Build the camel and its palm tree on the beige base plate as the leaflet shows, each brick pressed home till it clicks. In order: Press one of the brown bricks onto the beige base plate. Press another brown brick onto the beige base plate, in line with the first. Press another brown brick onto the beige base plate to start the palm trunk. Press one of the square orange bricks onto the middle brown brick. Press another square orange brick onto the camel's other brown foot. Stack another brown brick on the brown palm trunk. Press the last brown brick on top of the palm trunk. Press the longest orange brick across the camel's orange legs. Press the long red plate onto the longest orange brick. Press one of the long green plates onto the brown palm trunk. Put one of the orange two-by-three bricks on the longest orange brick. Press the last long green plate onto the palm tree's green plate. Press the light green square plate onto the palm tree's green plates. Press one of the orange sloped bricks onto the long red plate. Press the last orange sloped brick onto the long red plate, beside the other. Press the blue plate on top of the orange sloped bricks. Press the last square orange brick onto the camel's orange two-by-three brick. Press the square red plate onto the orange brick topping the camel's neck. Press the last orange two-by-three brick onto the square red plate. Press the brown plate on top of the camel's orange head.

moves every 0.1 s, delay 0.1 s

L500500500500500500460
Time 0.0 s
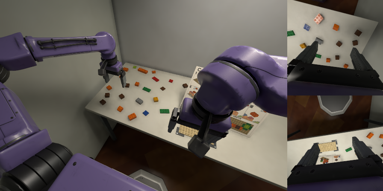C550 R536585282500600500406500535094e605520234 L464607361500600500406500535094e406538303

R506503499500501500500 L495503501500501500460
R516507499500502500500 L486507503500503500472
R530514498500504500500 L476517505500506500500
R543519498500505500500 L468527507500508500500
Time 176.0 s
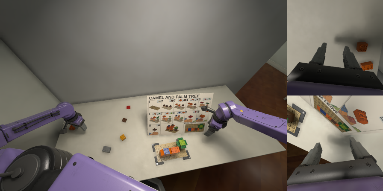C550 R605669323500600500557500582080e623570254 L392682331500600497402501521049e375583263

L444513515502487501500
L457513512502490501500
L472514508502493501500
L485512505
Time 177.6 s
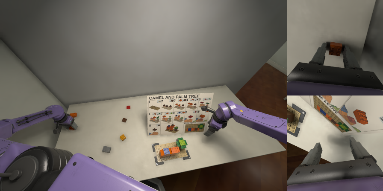C550 R605669323500600499557500582080e623570254 L372694336500600500400500504049e377583273

hold
L500500500500500500460
L500500500500500500460
L500500500500500500465
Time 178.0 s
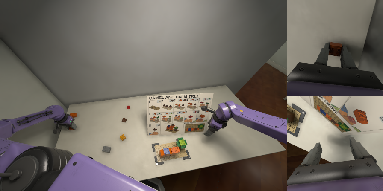C550 R605669323500600499557500582080e623570254 L372694336500600500400500504030e377583273

hold
L501499500
L507493500500502500500e498503490
L515486500500503500500
L531482499500507500500
L545481498500509500500
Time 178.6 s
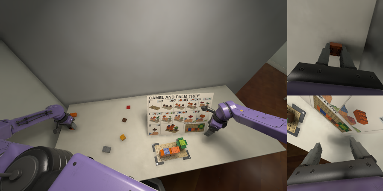C550 R605668323501600499557500582080e623569253 L375691336500600500400500506030e376583269

L559483497500512500500
L566484497499514500500
L570486496499515500500
L571486495499515499500
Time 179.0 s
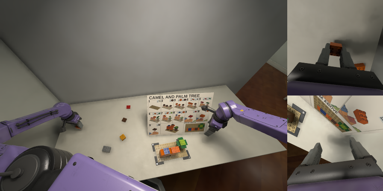C550 R605668323500600499557500582080e623569254 L394685335499600500402499520030e376582269

L571487493500515499500
L571487492500515499500
L572488491500515500500
L572488490500515500500
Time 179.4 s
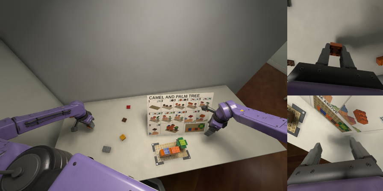C550 R605668323501600499557500582080e623569254 L417681333500600500407500536030e377581275

L571488490500515500500
L571488488500515499500e518492545
L570488487500515499500e523491550
L570489486499515499500
